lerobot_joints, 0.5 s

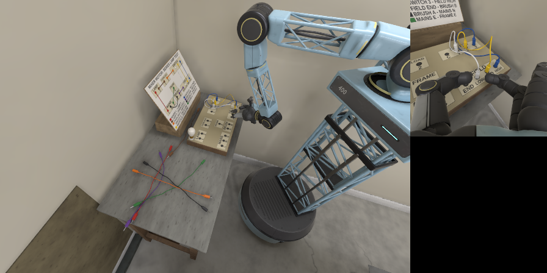R joints 43 88 -2 123 24 -89 102, 344 -446 906, 27 -84 -48, -94 -34 5, 24, tips 0 -25 158, 30 122 160, 0 22 160, -30 125 157. Torso joints 842. Base. Camera 820 333 1732, -20 -58 -79, -96 26 6
{"j1.pos": 42.9, "j2.pos": 88.1, "j3.pos": -1.8, "j4.pos": 123.1, "j5.pos": 24.3, "j6.pos": -88.9, "j7.pos": 102.5, "grip.pos": 16, "thumb_x.pos": 0.0, "thumb_y.pos": -24.8, "thumb_z.pos": 157.6, "index_x.pos": 30.3, "index_y.pos": 121.9, "index_z.pos": 159.5, "middle_x.pos": 0.0, "middle_y.pos": 22.4, "middle_z.pos": 160.2, "ring_x.pos": -30.3, "ring_y.pos": 125.0, "ring_z.pos": 156.7, "t1.pos": 841.7, "forward.pos": 0.0, "left.pos": 0.0, "turn_left.pos": 0.0}

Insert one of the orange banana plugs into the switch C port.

{"j1.pos": 41.3, "j2.pos": 79.7, "j3.pos": 4.6, "j4.pos": 131.9, "j5.pos": 24.8, "j6.pos": -78.4, "j7.pos": 101.3, "grip.pos": 15, "thumb_x.pos": 0.0, "thumb_y.pos": -24.7, "thumb_z.pos": 157.3, "index_x.pos": 30.3, "index_y.pos": 125.4, "index_z.pos": 156.1, "middle_x.pos": 0.0, "middle_y.pos": 21.8, "middle_z.pos": 160.2, "ring_x.pos": -30.3, "ring_y.pos": 125.0, "ring_z.pos": 156.9, "t1.pos": 841.6, "forward.pos": 0.0, "left.pos": 0.0, "turn_left.pos": 0.0}
